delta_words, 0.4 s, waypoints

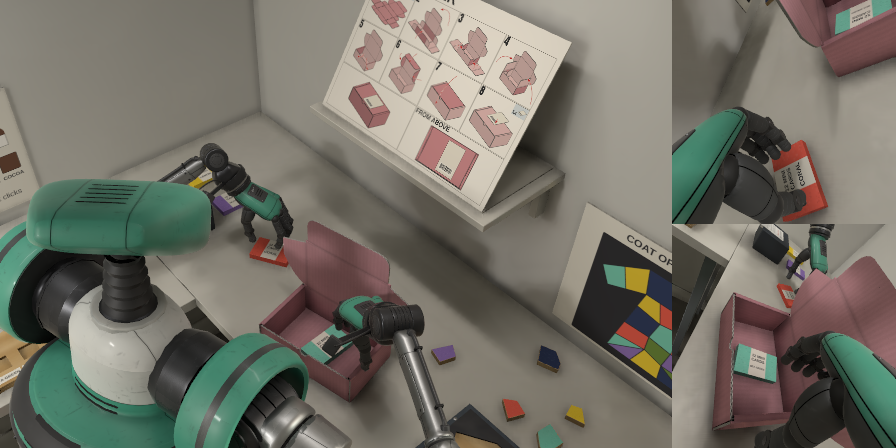R 36 1038 813, -2 100 9, -43 -9 90, 78, tips 15 0 124, 21 93 125, 4 93 125, -13 94 121, -27 92 108. L -150 1112 1156, 0 100 -1, -97 0 24, 44, tips 15 -17 125, 21 -77 126, 4 -76 126, -12 -77 122, -28 -78 110. Base. Camera 1972, 0 68 74, 100 0 0

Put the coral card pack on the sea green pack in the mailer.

R right 0 open 1t500500500i500499500m500501500r500500500l499503499 L right 7 down 12 away 7 cw 6 open 52t500528499i500474499m500471500r500474500l500475493 B500500500
